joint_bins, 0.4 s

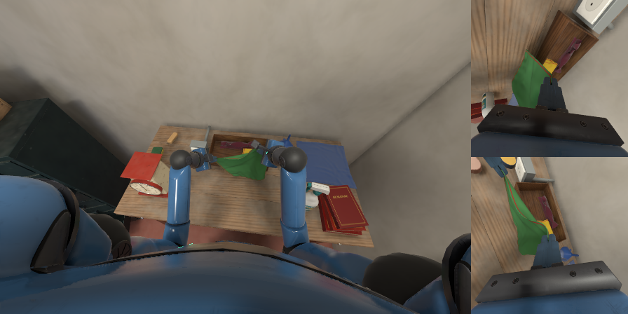R joints -17 6 136 8 -97 114, 504 -53 342, 63 33 -70, 77 -16 62, 2. L joints 4 -4 128 21 -89 -74, 500 163 238, 55 -33 -77, 83 32 46, 2. Torso joints 825. Base. Camera 101 8 879, 55 7 -83, 12 -99 0

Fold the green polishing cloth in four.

149 127 110 178 137 108 3 124 146 136 97 92 108 0 128 128 128 128
